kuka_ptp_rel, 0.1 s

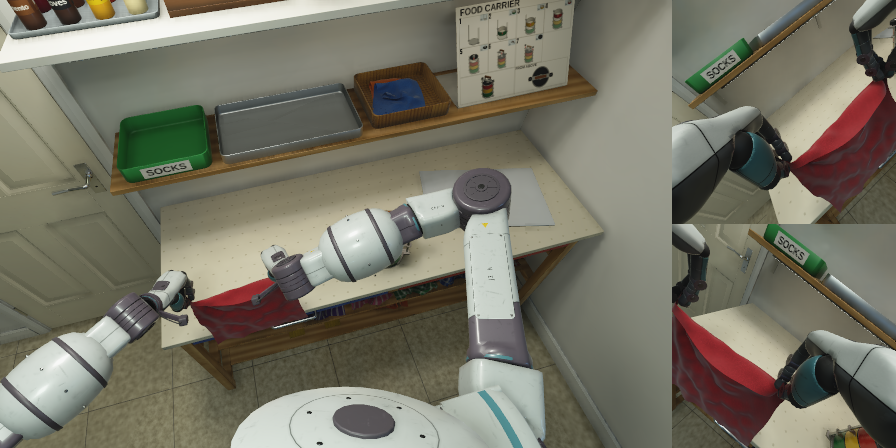R joints 110 27 -108 122 43 -75 96, 601 69 1040, 8 1 -100, 98 18 8, 0, tips 21 55 152, 31 64 154, 5 64 155. L joints 100 80 -98 126 52 -48 48, 600 332 1038, 8 -2 -100, -97 23 -8, 0, tips 20 -54 150, 30 -70 154, 6 -63 151. Torso joints 532. Base. Camera 46 22 2036, 57 -13 -81, -26 -97 -2

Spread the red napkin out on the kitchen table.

R: PTP_REL {A1 -0.33, A2 -0.10, A3 -0.28, A4 -0.76, A5 -0.57, A6 0.56, A7 -0.17}
L: PTP_REL {A1 -0.37, A2 -0.60, A3 -0.10, A4 -0.80, A5 -0.52, A6 0.51, A7 0.19}
